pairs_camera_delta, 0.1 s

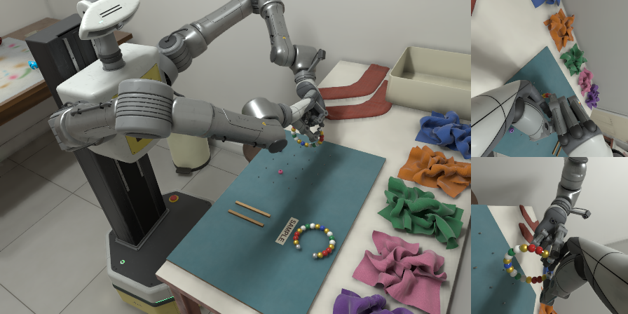R 246 -77 1076, 74 55 39, 40 -82 40, 9, tips 17 33 122, 18 69 124, 7 47 77, -11 44 69. L 205 -105 1086, -44 67 -60, -63 -70 -33, 1, tips 17 -38 134, 17 -63 135, 7 -49 68, -11 -47 60. Camera 786, -11 -75 -65

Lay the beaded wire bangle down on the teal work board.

R: position x=+0 y=+0 z=+0 rotation rx=+0.1 ry=-0.1 rz=+0.0 grip=-1 thumb thumb_x=+0 thumb_y=+0 thumb_z=+0 index index_x=+0 index_y=-2 index_z=-1 middle middle_x=+0 middle_y=+0 middle_z=+3 ring ring_x=+0 ring_y=+0 ring_z=+2 | L: position x=+0 y=+0 z=+0 grip=-1 thumb thumb_x=+7 thumb_y=-15 thumb_z=-5 index index_x=+3 index_y=+17 index_z=-7 middle middle_x=+0 middle_y=+0 middle_z=+0 ring ring_x=+0 ring_y=+0 ring_z=+0
